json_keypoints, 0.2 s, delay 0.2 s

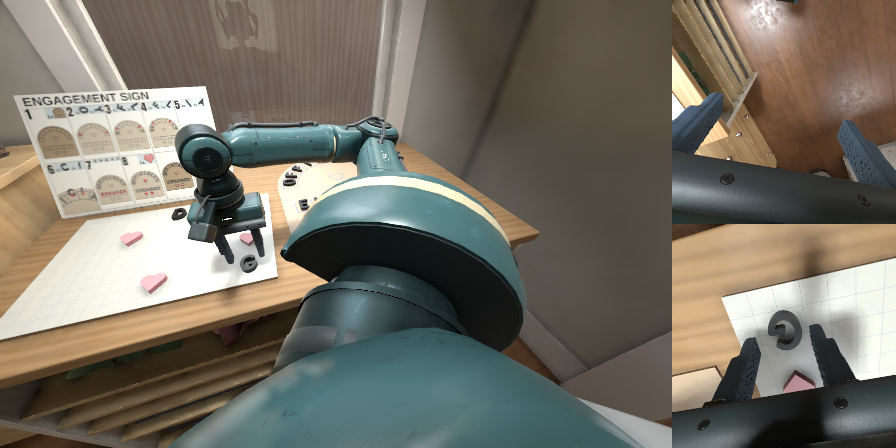R 321 -312 864, -1 -1 -100, 82 58 -2, 48. L 378 175 1136, 0 0 -100, 0 100 0, 110. Base. Head -72 40. Camera 56 -81 1195, 24 -73 -64, -95 -31 0
{"right": {"points": [322.8, -311.0, 984.1, 293.6, -332.0, 864.6, 349.2, -292.8, 863.5]}, "left": {"points": [377.9, 175.4, 1255.7, 377.9, 240.4, 1135.7, 378.0, 110.4, 1135.7]}, "base": [0.0, 0.0, 0.000], "head": [-1.253, 0.701]}

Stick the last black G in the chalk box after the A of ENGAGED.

{"right": {"points": [322.0, -309.7, 972.4, 293.8, -330.2, 852.6, 349.5, -291.0, 852.2]}, "left": {"points": [377.9, 175.5, 1255.6, 377.9, 240.5, 1135.6, 378.0, 110.5, 1135.7]}, "base": [-0.1, -0.2, 0.000]}
